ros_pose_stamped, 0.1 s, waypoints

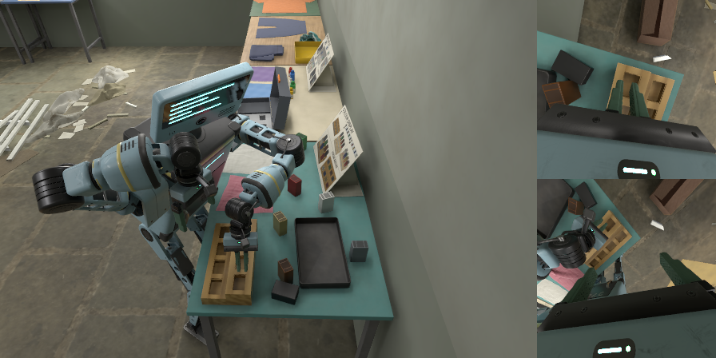R 338 -270 1264, 0 0 -100, 0 -100 0, 110. L 402 -180 957, 20 -32 -93, -85 -53 0, 13. Base. Camera 882 -768 1975, -41 65 -64, 86 52 -2
right_pose: {position: {x: 0.3380, y: -0.2699, z: 1.2635}, orientation: {x: 1.000, y: -0.001, z: 0.002, w: 0.000}}
right_gripper: {position: 0.1100}
left_pose: {position: {x: 0.4017, y: -0.1800, z: 0.9572}, orientation: {x: 0.858, y: -0.477, z: 0.167, w: 0.092}}
left_gripper: {position: 0.0127}
base: {forward: 0.0000, left: 0.0000, turn_left: 0.000}

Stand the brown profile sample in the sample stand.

right_pose: {position: {x: 0.3380, y: -0.2699, z: 1.2642}, orientation: {x: 1.000, y: 0.000, z: 0.000, w: 0.000}}
left_pose: {position: {x: 0.4222, y: -0.1560, z: 0.9472}, orientation: {x: 0.879, y: -0.449, z: 0.136, w: 0.081}}
left_gripper: {position: 0.0190}
base: {forward: -0.0001, left: 0.0000, turn_left: 0.000}
